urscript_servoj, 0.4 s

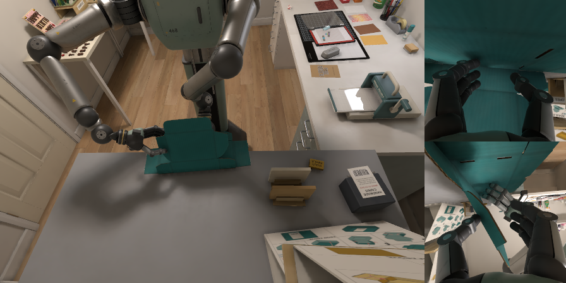R joints 89 52 -123 96 -15 43 -38, 496 -114 945, -13 86 -50, -99 -13 4, 54, tips 0 -36 145, 23 36 146, 0 36 146, -23 36 146. L joints 87 -8 -139 110 -83 -62 142, 493 50 854, 79 0 -62, -2 100 -3, 55, tips 0 37 145, 23 -35 146, 0 -35 147, -23 -35 147. Torso joints 785. Base. Camera 981 194 1666, -56 -12 -82, -5 99 -11
servoj([1.5519, 0.9075, -2.1501, 1.6689, -0.2571, 0.7529, -0.6623]) # right
rq_move(146) # right
set_thumb([0.000, -0.036, 0.145]) # right
set_index([0.023, 0.036, 0.146]) # right
set_middle([0.000, 0.036, 0.146]) # right
set_ring([-0.023, 0.036, 0.146]) # right
servoj([1.5184, -0.1428, -2.4302, 1.9217, -1.4452, -1.0871, 2.4697]) # left
rq_move(144) # left
set_thumb([0.000, 0.037, 0.145]) # left
set_index([0.023, -0.035, 0.146]) # left
set_middle([0.000, -0.035, 0.147]) # left
set_ring([-0.023, -0.035, 0.147]) # left
set_torso([0.785])
set_base([0.000, 0.000, 0.0000])

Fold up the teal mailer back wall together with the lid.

servoj([1.4828, 0.8129, -1.9979, 1.4830, -0.3297, 0.8054, -0.2786]) # right
rq_move(142) # right
set_thumb([0.000, -0.038, 0.146]) # right
set_index([0.023, 0.036, 0.147]) # right
set_middle([0.000, 0.036, 0.147]) # right
set_ring([-0.023, 0.036, 0.147]) # right
servoj([1.5065, -0.1527, -2.4326, 1.9018, -1.4412, -1.0712, 2.4514]) # left
rq_move(143) # left
set_index([0.023, -0.047, 0.148]) # left
set_middle([0.000, -0.036, 0.147]) # left
set_ring([-0.023, -0.036, 0.147]) # left
set_base([0.000, 0.000, -0.0006])
